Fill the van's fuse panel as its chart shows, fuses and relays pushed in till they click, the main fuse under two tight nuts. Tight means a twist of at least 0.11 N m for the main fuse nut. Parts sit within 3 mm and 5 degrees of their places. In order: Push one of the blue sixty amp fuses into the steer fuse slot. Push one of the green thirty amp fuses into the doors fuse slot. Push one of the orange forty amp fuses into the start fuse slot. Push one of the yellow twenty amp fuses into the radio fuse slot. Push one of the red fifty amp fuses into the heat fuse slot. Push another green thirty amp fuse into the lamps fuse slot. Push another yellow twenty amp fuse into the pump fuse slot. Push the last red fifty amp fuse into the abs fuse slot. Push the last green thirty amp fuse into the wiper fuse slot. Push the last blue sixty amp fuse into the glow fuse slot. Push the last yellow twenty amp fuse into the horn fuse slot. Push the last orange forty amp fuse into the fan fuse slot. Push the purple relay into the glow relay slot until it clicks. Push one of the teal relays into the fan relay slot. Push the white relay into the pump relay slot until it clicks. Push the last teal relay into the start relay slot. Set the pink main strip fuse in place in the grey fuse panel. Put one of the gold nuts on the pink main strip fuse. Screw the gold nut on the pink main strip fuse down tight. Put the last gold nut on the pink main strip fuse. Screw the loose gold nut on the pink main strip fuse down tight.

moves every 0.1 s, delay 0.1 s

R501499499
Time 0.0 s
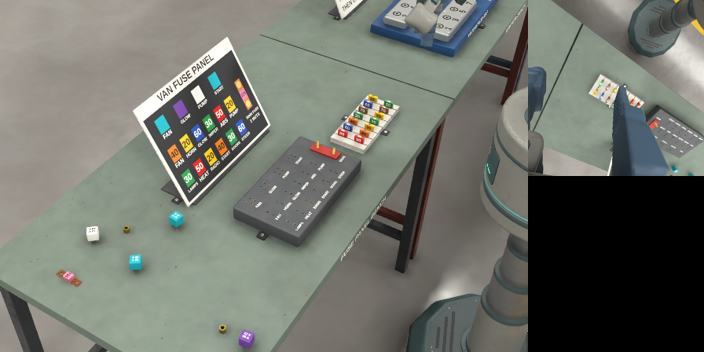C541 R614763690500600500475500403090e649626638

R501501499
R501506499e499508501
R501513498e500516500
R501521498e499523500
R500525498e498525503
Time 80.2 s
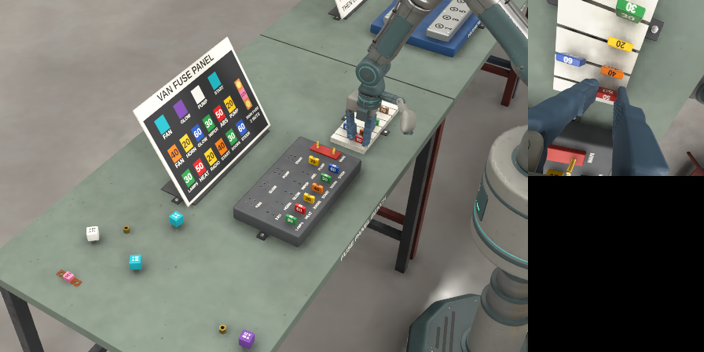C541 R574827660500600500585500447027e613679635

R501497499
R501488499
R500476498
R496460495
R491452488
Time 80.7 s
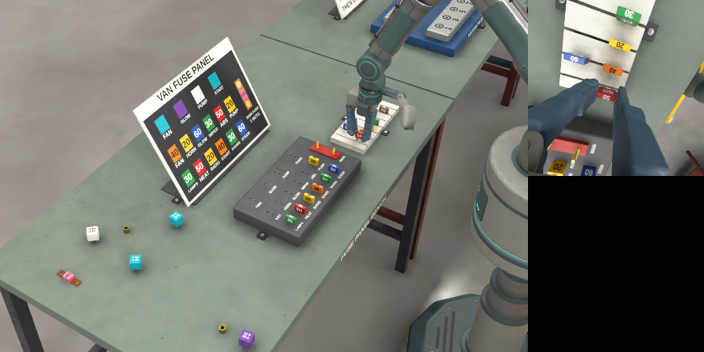C541 R574821659500600500585500447027e616676634

R478457476
R466471464500500500500
R457486457
R455494454
R456498453
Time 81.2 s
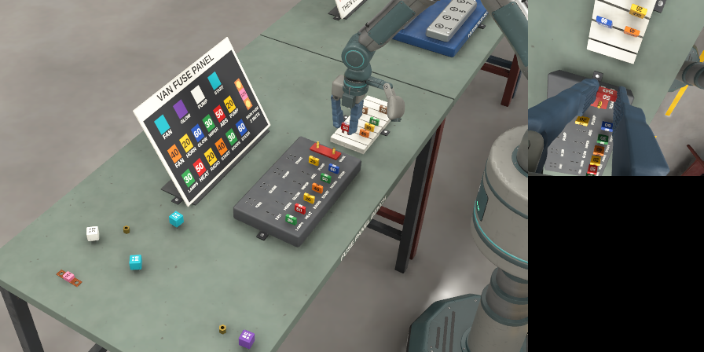C541 R556806643501600501585500447027e615670619

R456499453
R456500454
R457501456
R466510465
R477520476
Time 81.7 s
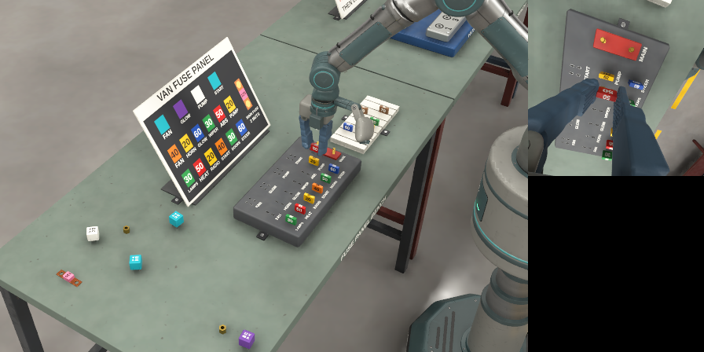C541 R535808621501600501585500447027e604678608

R489523489
R496518496
R501509500
hold
hold
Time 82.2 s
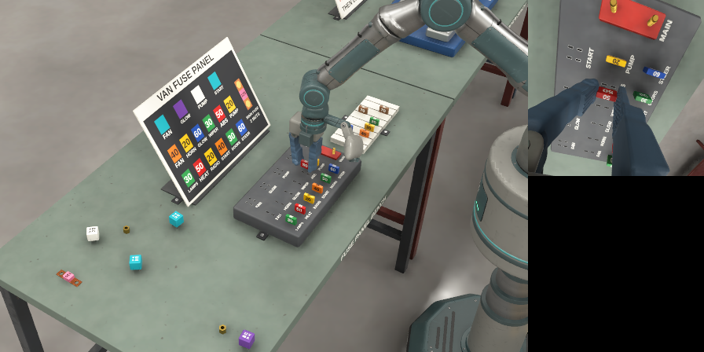C541 R532816618500600500585500447027e600683607

hold
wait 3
R502499501
hold
hold
hold
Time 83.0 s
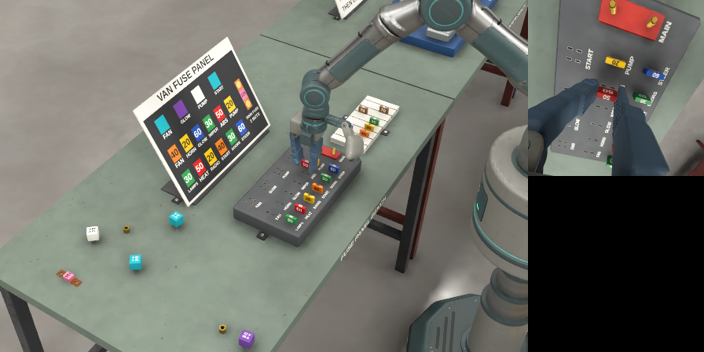C541 R532816618500600500585500447027e600683607

R501501500
R500503500
R500505500
R501506500
R501510500
R501513500
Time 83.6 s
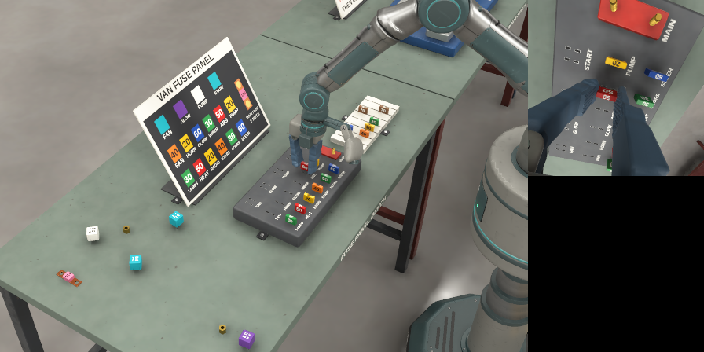C541 R532819618500600500585500447027e598685608

R501516500
R501518500
R501515500
R501514500
R502507500
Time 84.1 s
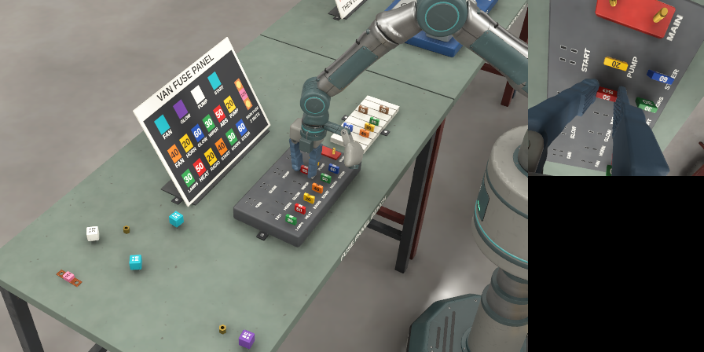C541 R532821618499600500585501447027e597687608

R502500500
R502498500
hold
hold
hold
hold
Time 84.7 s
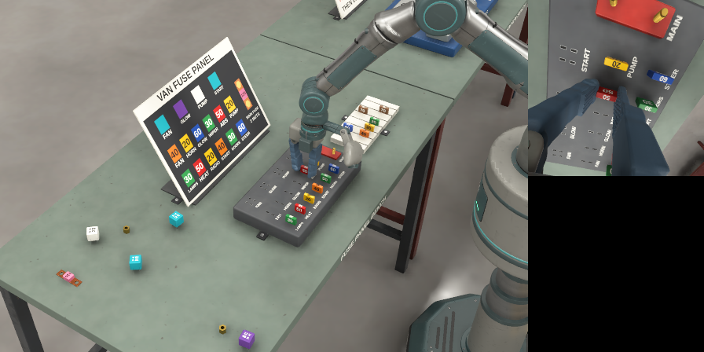C541 R532821618500600500585500447027e597686608

hold
R503497500
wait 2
R503497500500500500510
R503497500500500500506
hold
R501497500
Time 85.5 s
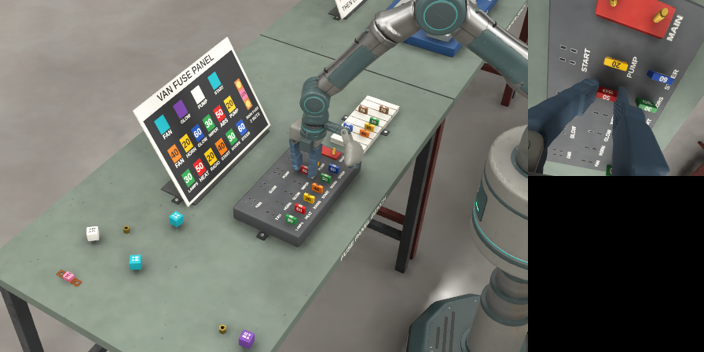C541 R533821618500600500585500447034e598685608

R500497500
R501488500
R505478502
R517473515
R529476530
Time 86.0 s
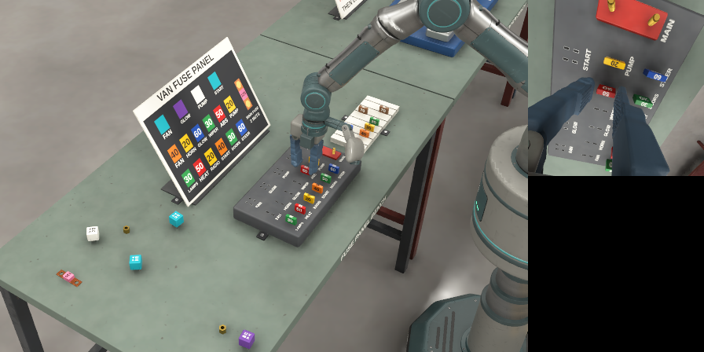C541 R533816618500600500585500447033e600683608

R539485544
R542493549
R544499552
R544499552
R545499552
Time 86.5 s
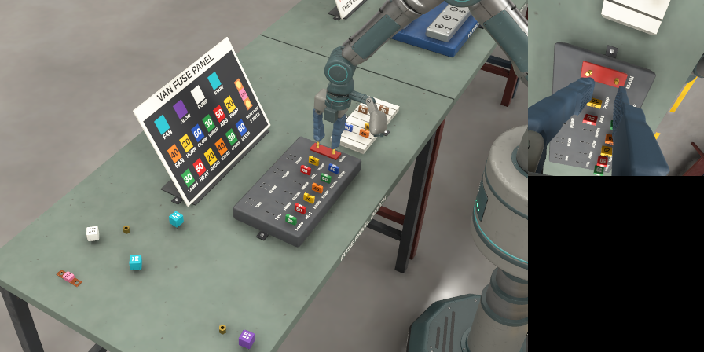C541 R551810638499600500585500447033e611673618

R545499551
R545499551
R544499551
R544500551
R542503549
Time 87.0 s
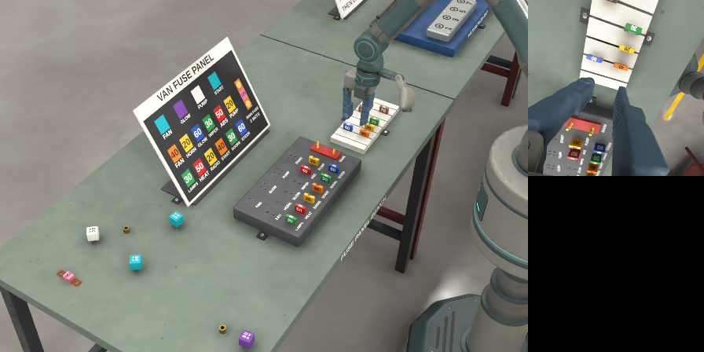C541 R573810664499600499585500447033e622670632

R534513539
R524523527
R512526513
R505520505
R501510500
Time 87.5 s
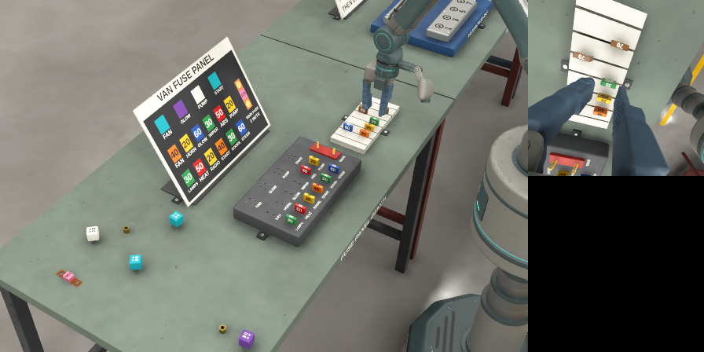C541 R587818682499600499585500447033e627674645

R501503499
hold
hold
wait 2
R499499498
hold
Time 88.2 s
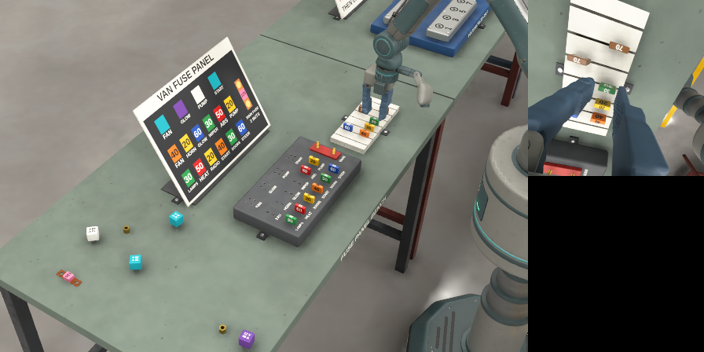C541 R587821682500600500585500447033e625676646

hold
hold
R501501498
R502505498
R502512498
R501516499
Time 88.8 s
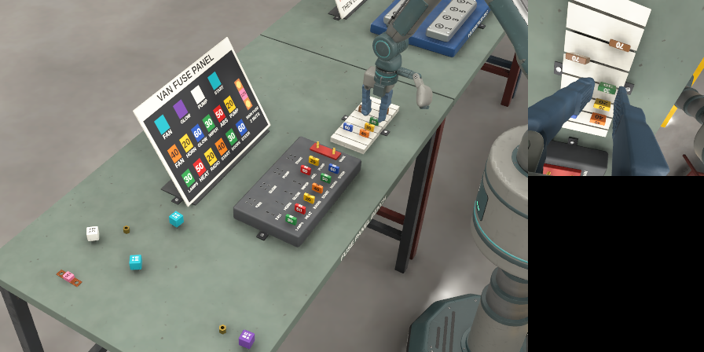C541 R587822681500600500585500447033e625676646

R500513499
R500507499500500500466
hold
hold
hold
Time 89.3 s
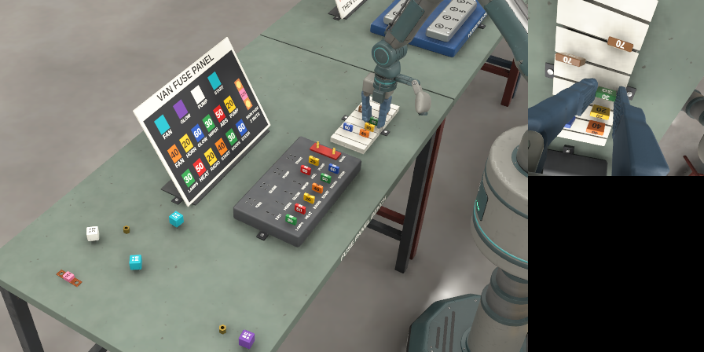C541 R587828681500600500585500447028e622680648

hold
hold
R501497499
R501486499
R500473497
R495457491
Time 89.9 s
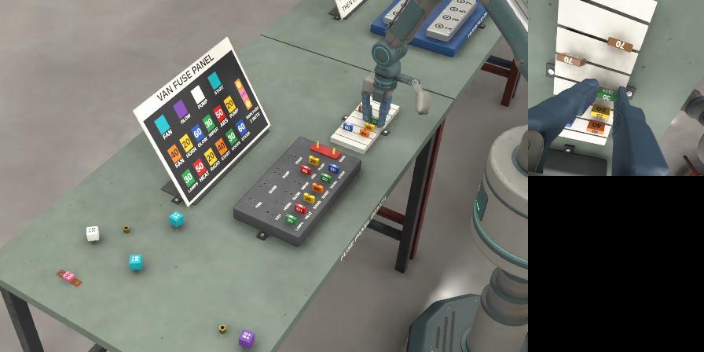C541 R587826681500600500585500447027e623679648

R488449482
R475457468
R464474456
R456490448
R455497446
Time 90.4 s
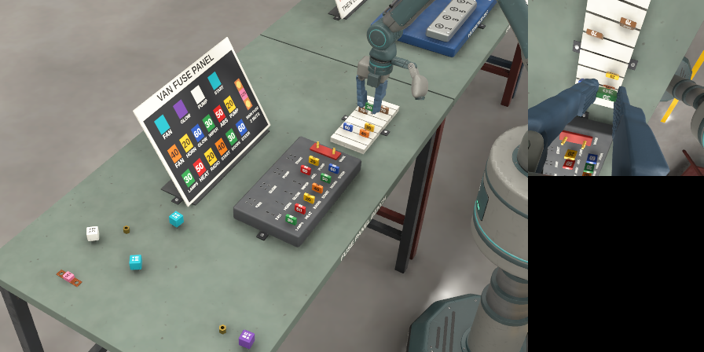C541 R578807670500600500585500447027e626668634

R456499445
R456499445
R456499445
R456500445
R456500445
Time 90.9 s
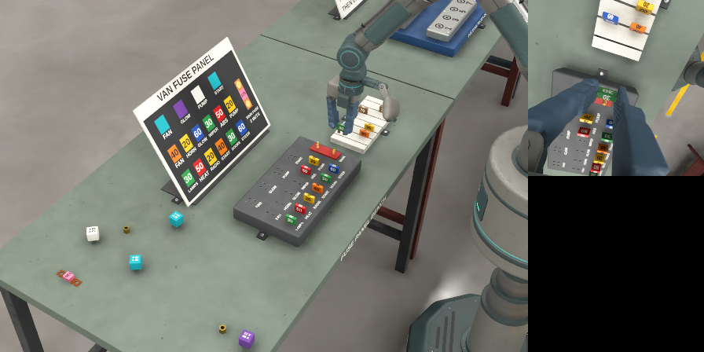C541 R556806644501600501585500447027e615670620

R455500446
R455499446
R457501448
R465510456
R474519467
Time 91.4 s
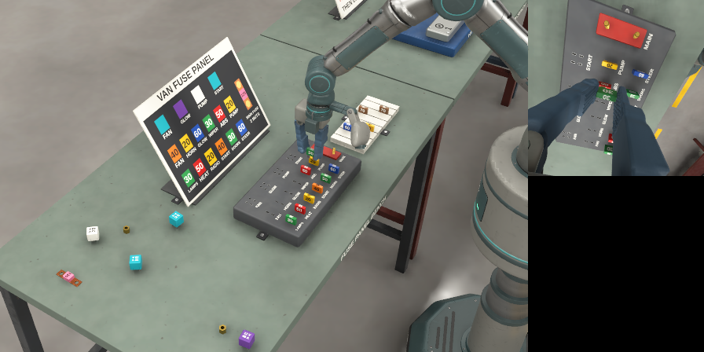C541 R531807615501600501585500447027e602680604

R486523482
R495520494
R500511501
hold
R501499501
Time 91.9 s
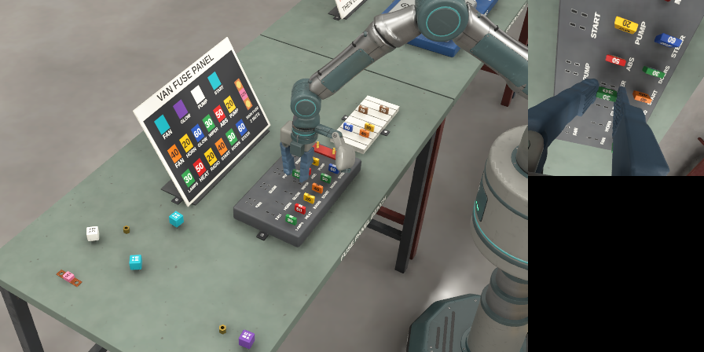C541 R526816608500600500585500447027e597686602

hold
hold
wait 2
R502498502
hold
hold
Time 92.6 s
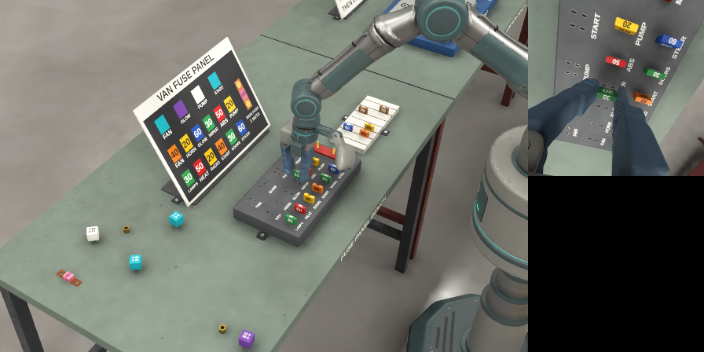C541 R526816609500600500585500447027e597686602

hold
R501501500
R501503499
R501505499
R501506500
R501510501
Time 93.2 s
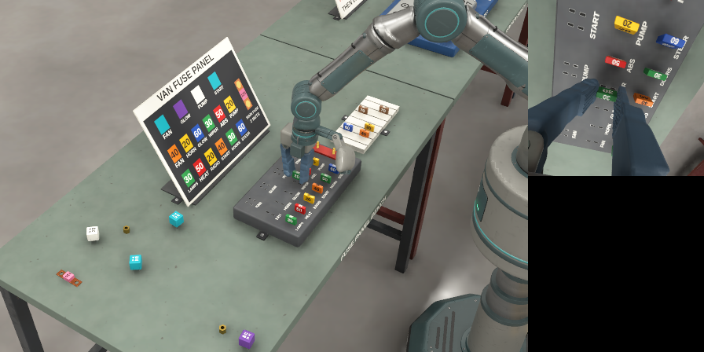C541 R526817608500600500585500447027e596687602

R501514501
R501517500
R501519500
R501519500
R501515500
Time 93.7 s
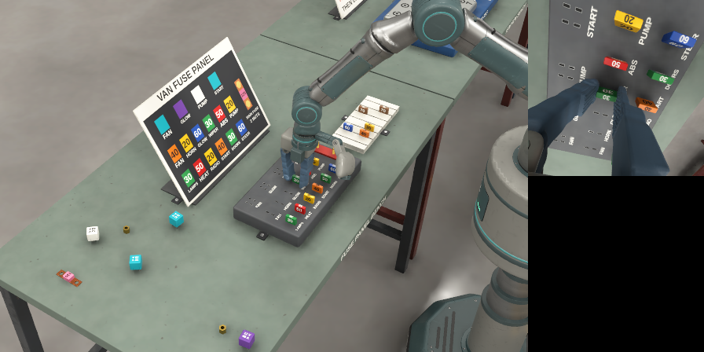C541 R526821609499600500585501447027e594690602

R502507500
R502500500
R502498500
hold
hold
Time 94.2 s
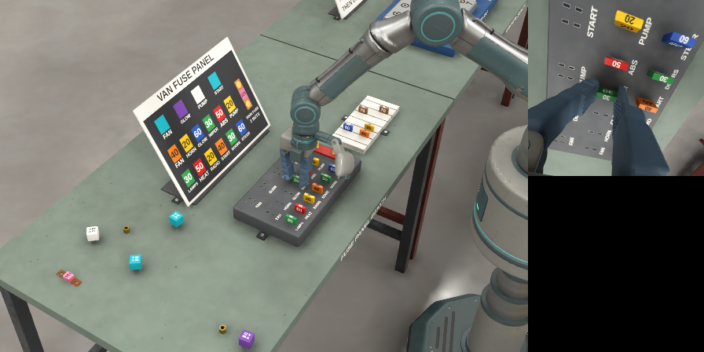C541 R526821609500600500585500447027e595689602

R502498500500500500510
R502498500500500500506
hold
hold
R501493500
R502483500
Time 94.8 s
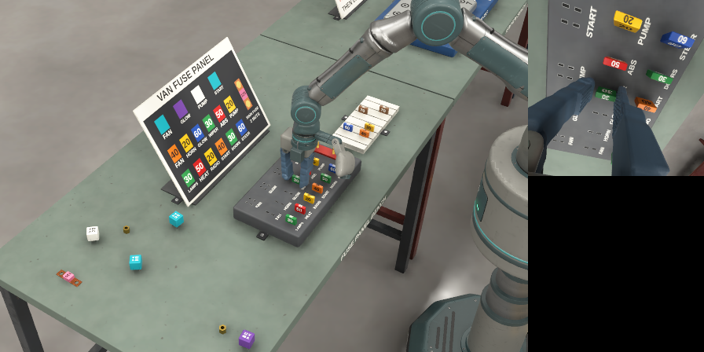C541 R526821608500600500585500447033e595689602

R508475508
R517472522
R526478538
R531488549
R533497554
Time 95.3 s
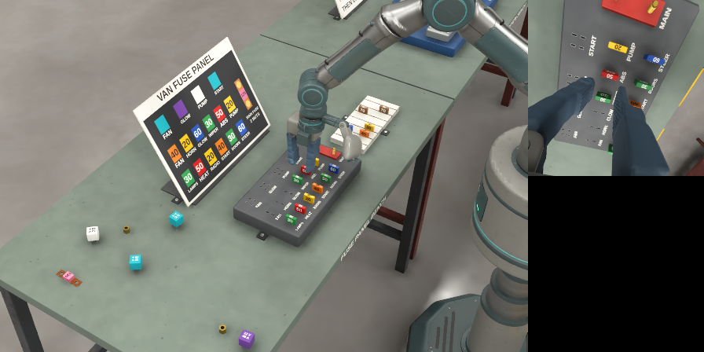C541 R532811616500600500585500447033e601681606

R534500555
R534499554
R534499554
R534499554
R534499555
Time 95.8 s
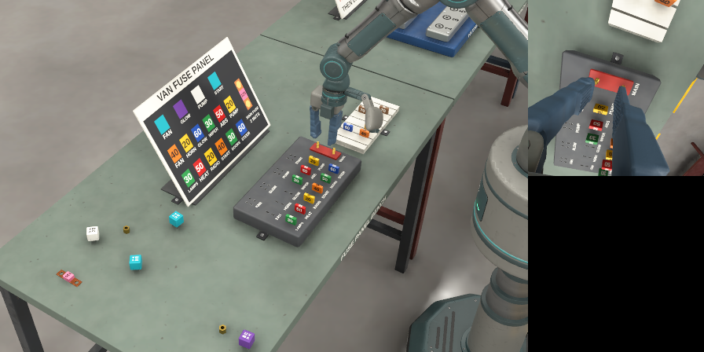C541 R550810646500600499585500447033e611675623

R533499554
R533501553
R528508545
R521519533
R512525518
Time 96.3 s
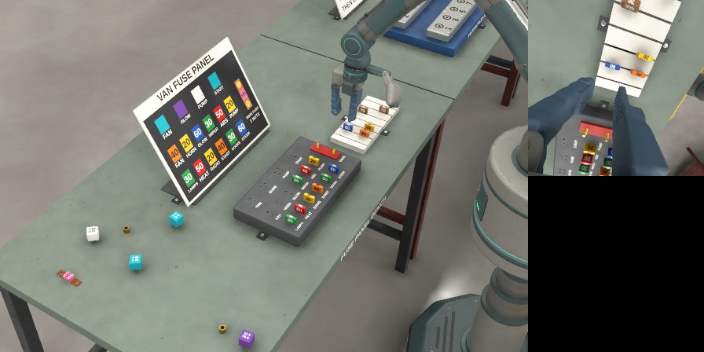C541 R564812669500600499585500447033e618675635

R505523507
R502514501
R501505499
hold
hold
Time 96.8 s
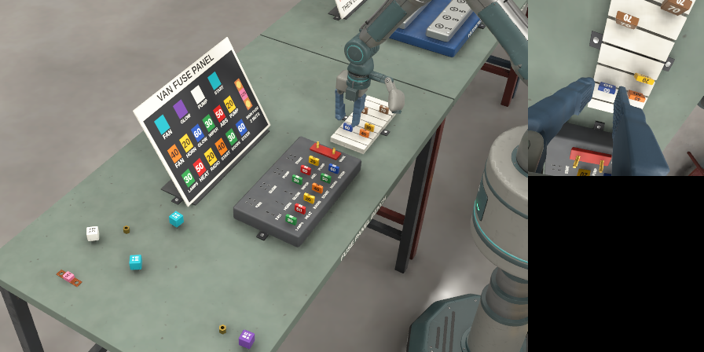C541 R567821674500600499585500447033e615681640

hold
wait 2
R500499498
R500499497
hold
hold
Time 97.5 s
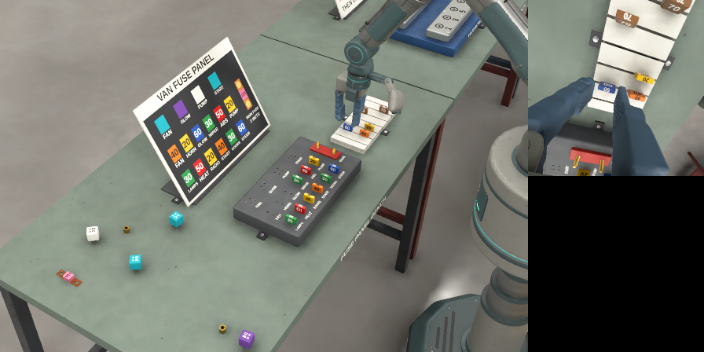C541 R567821674500600500585500447033e615681640

hold
R501501499
R501504499
R501511499
R500516500
R500514499
R501507499500500500466
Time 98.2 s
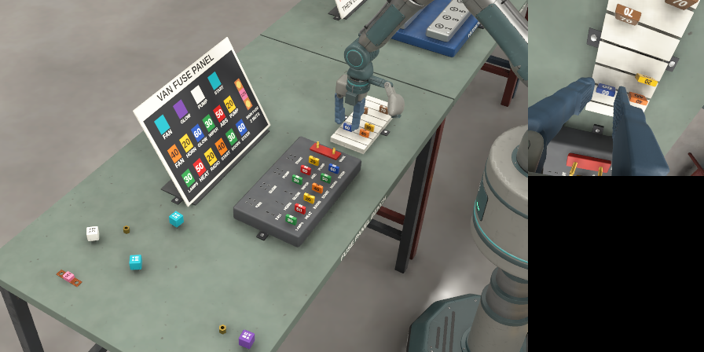C541 R567826674500600500585500447033e613684642

hold
hold
hold
R500497499
R500488499
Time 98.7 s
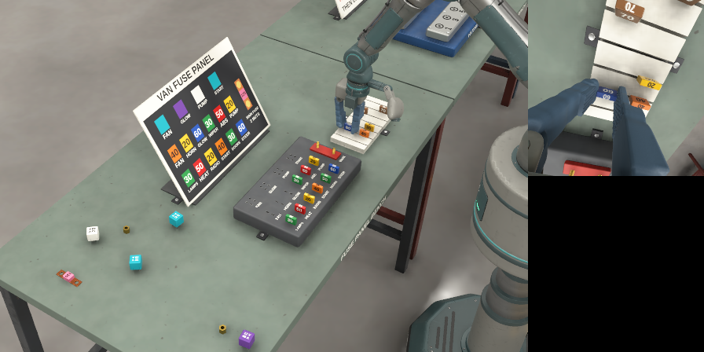C541 R567827674500600500585500447027e613685642

R500475498
R497459492
R492450484
R482457469
R473472455
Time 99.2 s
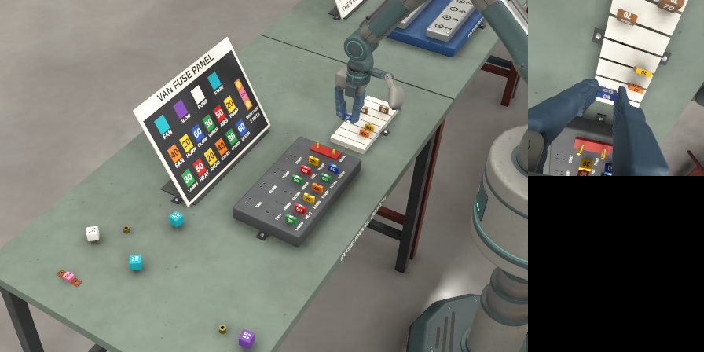C541 R565814671500600500585500447027e617676636

R467488445
R465495443
R466499442
R466499442
R466499442
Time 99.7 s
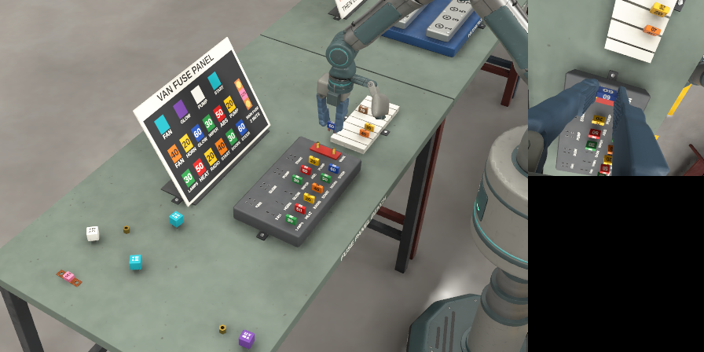C541 R548806644501600500585500447027e610674618

R466499443
R466499443
R466499443
R466499444
R467501446
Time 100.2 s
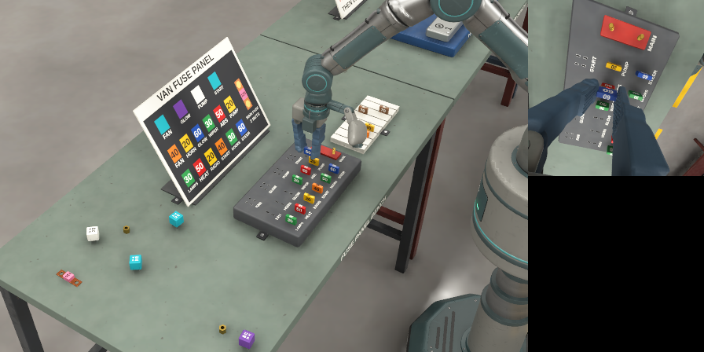C541 R532806618501600500585500447027e603679607

R473509456
R481519469
R491522485
R498519495
R501510501
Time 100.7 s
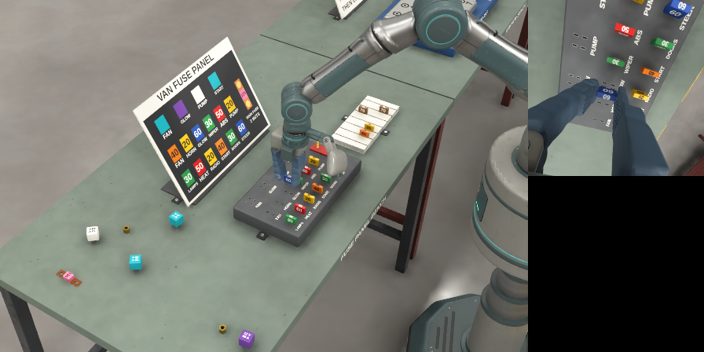C541 R520814598501600500585499447027e594689597

hold
hold
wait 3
R502499502
hold
hold
